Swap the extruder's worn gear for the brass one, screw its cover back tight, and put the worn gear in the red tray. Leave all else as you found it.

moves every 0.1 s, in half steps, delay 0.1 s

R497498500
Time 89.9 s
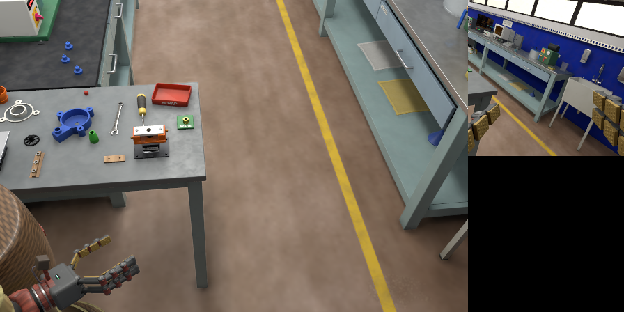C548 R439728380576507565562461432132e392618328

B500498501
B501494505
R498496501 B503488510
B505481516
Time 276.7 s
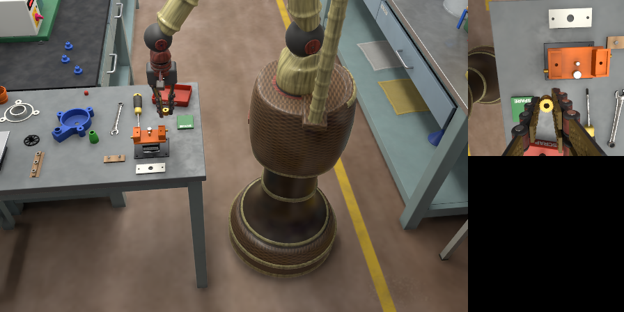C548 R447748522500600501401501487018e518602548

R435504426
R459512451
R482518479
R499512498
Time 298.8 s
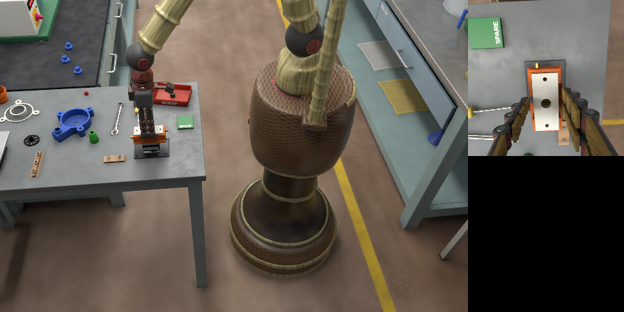C548 R436754509498600500512500401051e507610539

R478444495499534498465
R445456484497560500500
R418478475497580500500
R402496468497590497500
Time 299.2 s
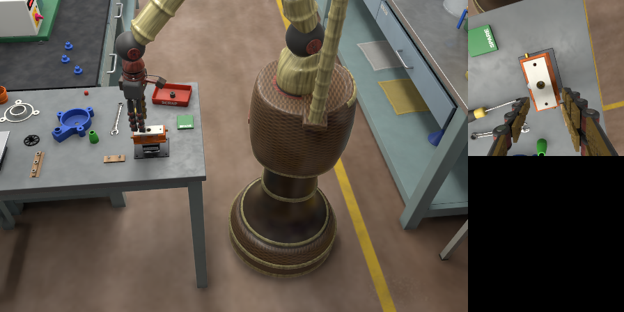C548 R428745506499600500483500402051e508609540

R401500466497592500500
R405502468498592501500
R415508470497594503500
R438542479497588503500
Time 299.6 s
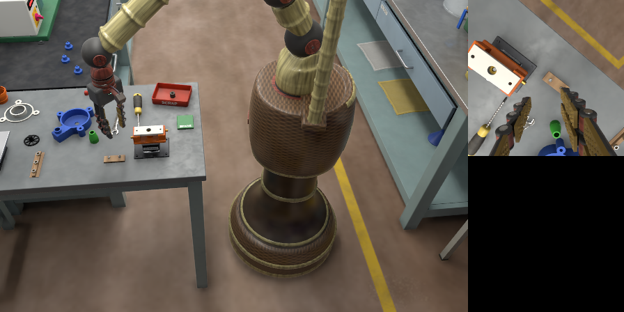C548 R408747499501600501427501431044e494619535

R464576488497580503500
R489598496498568501500
R500594500498556501500
R504574502498534501500
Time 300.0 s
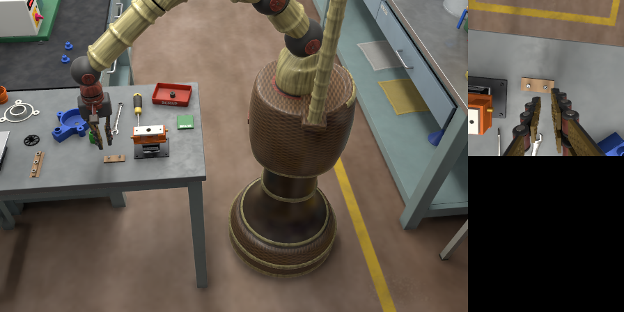C548 R401762497501600501403501478017e484631531

R504548502
R503520500
R504506502498500501500
hold
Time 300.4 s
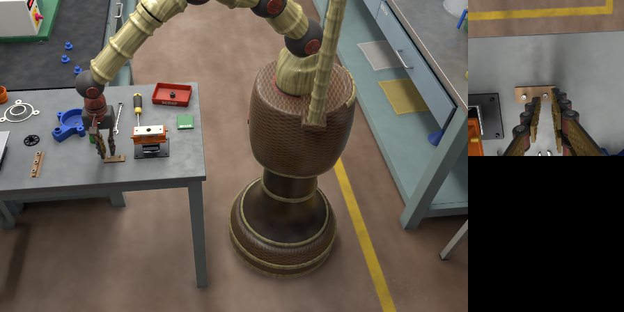C548 R401772497501600500401501488016e480637529

hold
hold
R503500500
R503504500
R504506502500500503500
